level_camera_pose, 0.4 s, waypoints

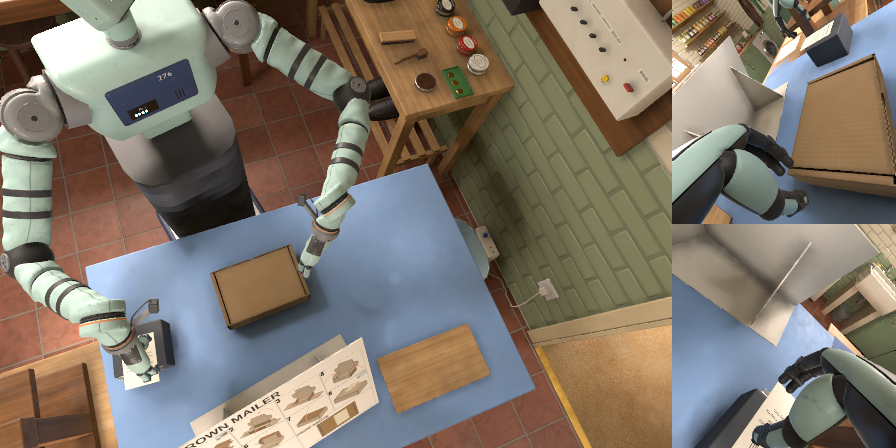R -326 1027 68, -4 97 22, 27 22 -94, 50, tips 13 9 105, 18 73 106, 3 71 105. L 17 1042 287, -2 100 -1, 37 2 93, 27, tips 13 -21 104, 18 -60 105, 3 -61 105. Base. Camera 2031, 8 93 35, 100 -8 0
R419757267496597522527522406050t500500500i500500500m500500500 L504761322498600499537502593027t500500500i500500500m500500500 B500500500

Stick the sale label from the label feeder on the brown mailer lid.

R410756257493597523526524406046t500503499i500497500m500497500 L498760314498600498572503570026i500501500m500502500
